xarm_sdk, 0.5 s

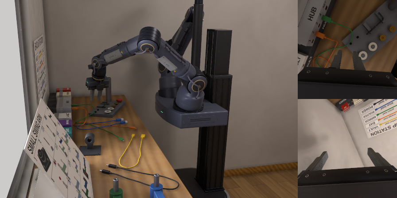R 210 -376 320, 98 -16 -14, 20 92 34, 110. L 531 -1 112, 11 -35 -93, -95 -31 0, 29. Base. Camera 645 1603 548, -24 -93 -27, -97 24 1
right.set_servo_cartesian([210.1, -375.8, 319.7, 112.8, 68.5, 101.9])
right.set_gripper_position(850)
left.set_servo_cartesian([531.1, -1.1, 112.4, 179.9, -21.7, -71.7])
left.set_gripper_position(224)
base.move(0.0, 0.0, 0.0)

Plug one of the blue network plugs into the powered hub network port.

right.set_servo_cartesian([210.0, -375.8, 319.7, 112.6, 68.5, 101.7])
left.set_servo_cartesian([490.2, 36.1, 112.0, 180.2, -18.9, -109.3])
base.move(-0.1, 0.0, 0.0)
